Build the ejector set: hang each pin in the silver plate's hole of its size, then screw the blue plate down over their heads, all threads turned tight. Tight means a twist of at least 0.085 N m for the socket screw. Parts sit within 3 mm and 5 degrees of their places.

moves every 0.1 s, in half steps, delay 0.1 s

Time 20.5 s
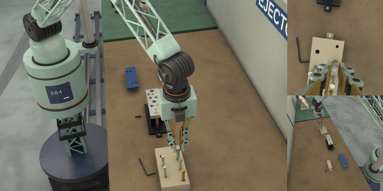C539 R515740476500600500599500511016e449589548

R494410520
R490408539
R483424567
R477448588
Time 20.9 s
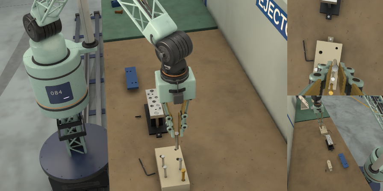C539 R514723481501600499599499511016e444579556

R474474601
R473490606
R473498608
R471500608
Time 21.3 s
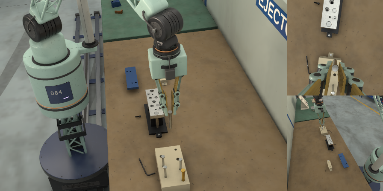C539 R509715501501600498599499511016e437565571

R471500610
R473500608
R473500608
R471502608
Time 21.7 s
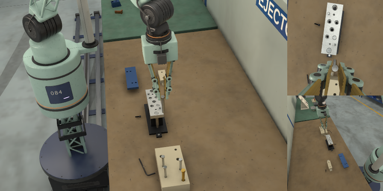C539 R503715524501600498599499511016e432556584

R471502608
R473500608
R473502606
R474506601
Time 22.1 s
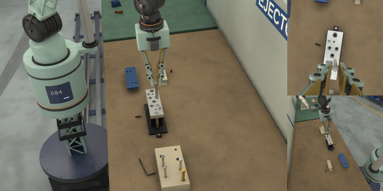C539 R497715547501600498599499511016e427549597

R480516580
R486524552
R495526524
R498518509
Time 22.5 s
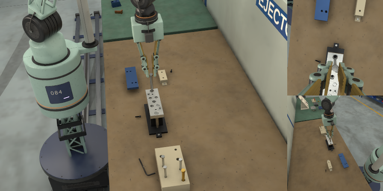C539 R493718564501600498599500511016e424546605

R500508500
hold
hold
hold
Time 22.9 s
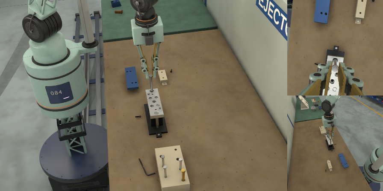C539 R492721565500600500599500511016e426547604

R500508500
R500516500
R500522500
R500526500500500498500
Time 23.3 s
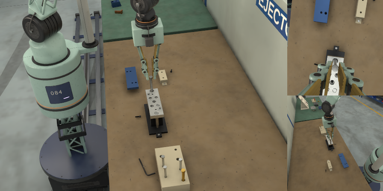C539 R492723565500600500599500511016e427547603

R500542500
R500558500
R500562500
R498554500
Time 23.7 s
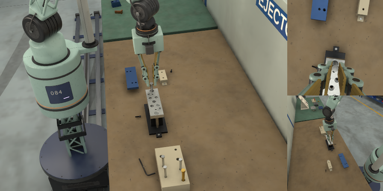C539 R492733565500600500599500511016e433551600

R498536500
R500520500500500500510
R500508500500500500507
hold
